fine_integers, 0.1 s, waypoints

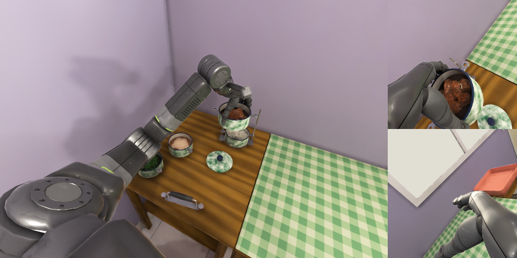R 322 -426 1223, 77 58 -26, 61 -79 5, 96, tips 15 -12 123, 21 106 124, 4 106 125, -13 107 122, -28 104 102. L 559 253 1043, 4 -1 -100, -97 23 -4, 96, tips 15 13 122, 22 -113 119, 4 -113 123, -13 -110 120, -29 -104 102. Base. Head 38 42. Camera 63 51 1439, 58 46 -67, 62 -78 -1
32197,-42593,122323,-21062,-7657,-16424,9600,1493,-1203,12306,2112,10564,12424,394,10632,12533,-1255,10668,12163,-2815,10435,10223,55923,25292,104314,-19347,24425,-477,9600,1461,1270,12187,2167,-11293,11888,434,-11304,12296,-1275,-11034,12027,-2853,-10403,10246,0,0,0,6686,7289

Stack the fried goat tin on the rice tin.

32144,-42573,122343,-21034,-7670,-16458,9600,1492,-1200,12307,2112,10562,12425,393,10631,12533,-1256,10666,12164,-2816,10434,10224,67695,26975,103547,-19359,24243,-527,9600,963,-534,12391,1913,-9994,12289,544,-9711,12513,-1044,-9861,12319,-2854,-10401,10275,39,-35,-2,6660,7258
